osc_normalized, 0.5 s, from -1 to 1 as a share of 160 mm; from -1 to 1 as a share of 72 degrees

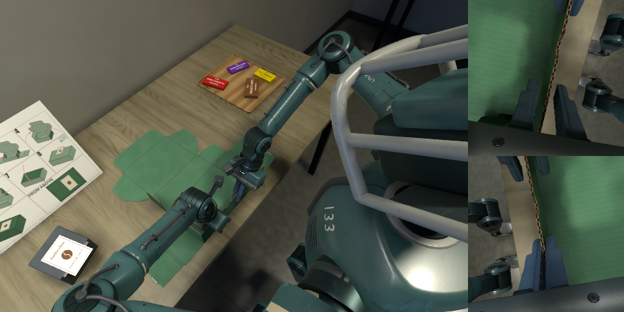R 383 -36 62, 0 46 -89, 100 2 0, 3. L 382 61 61, 1 -26 -97, -100 -1 -1, 20. Base. Camera 116 281 863, 38 -44 -81, -78 -63 -2

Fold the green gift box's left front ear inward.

[0.000, 0.000, 0.000, 0.000, 0.000, 0.000, 0.98, 0.002, -0.013, -0.039, -0.003, 0.005, 0.000, 1.00, 0.000, 0.000, 0.000]
